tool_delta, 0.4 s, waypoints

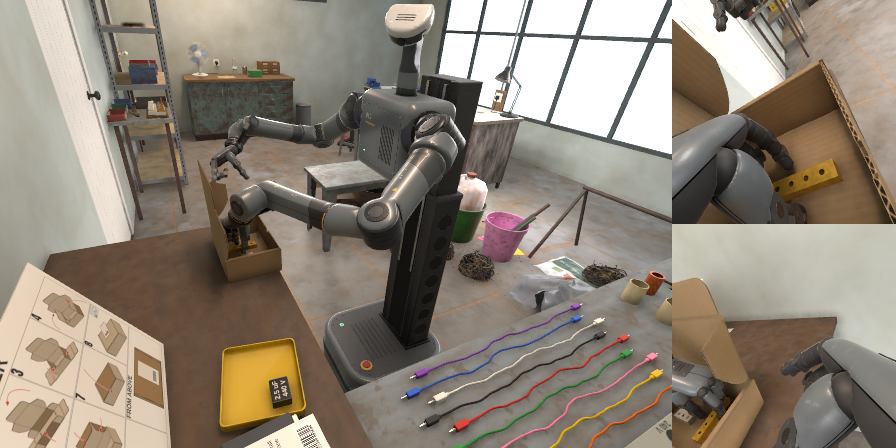R -347 464 1097, 41 64 -65, -85 1 -53, 69, tips 16 -13 122, 29 101 125, 6 43 75, -13 40 67. L -273 591 882, -1 100 1, 71 1 -71, 22, tips 17 -20 124, 26 -73 125, 6 -44 73, -13 -40 66. Base. Camera 614, 2 49 87, 100 -4 0

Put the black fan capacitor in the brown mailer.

R500500500500500500501t500500500i501504498m500500500r500500499 L498509427500500497494t499496500i500504500m500500502r500500501 B500500500
